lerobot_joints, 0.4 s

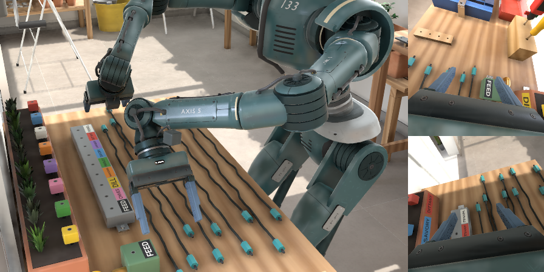R joints 96 7 -118 70 83 -106 -30, 526 -171 101, 1 -71 -70, -100 0 -1, 89. L joints 85 40 -99 82 55 -109 -50, 528 379 100, 0 71 -71, 100 0 0, 89. Torso joints 359. Base. Camera 767 1131 688, -33 -82 -46, -93 37 0
{"right_j1.pos": 96.3, "right_j2.pos": 7.0, "right_j3.pos": -118.0, "right_j4.pos": 69.8, "right_j5.pos": 82.6, "right_j6.pos": -105.9, "right_j7.pos": -30.4, "right_grip.pos": 81, "left_j1.pos": 85.2, "left_j2.pos": 40.2, "left_j3.pos": -98.8, "left_j4.pos": 82.1, "left_j5.pos": 54.5, "left_j6.pos": -108.6, "left_j7.pos": -49.6, "left_grip.pos": 81, "t1.pos": 359.5, "forward.pos": 0.0, "left.pos": 0.0, "turn_left.pos": 0.0}

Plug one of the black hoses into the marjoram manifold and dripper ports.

{"right_j1.pos": 91.8, "right_j2.pos": 6.2, "right_j3.pos": -119.7, "right_j4.pos": 68.4, "right_j5.pos": 80.7, "right_j6.pos": -102.5, "right_j7.pos": -28.3, "right_grip.pos": 29, "left_j1.pos": 80.9, "left_j2.pos": 38.8, "left_j3.pos": -100.3, "left_j4.pos": 78.9, "left_j5.pos": 53.2, "left_j6.pos": -104.0, "left_j7.pos": -47.7, "left_grip.pos": 29, "t1.pos": 359.8, "forward.pos": 0.0, "left.pos": 0.0, "turn_left.pos": 0.0}
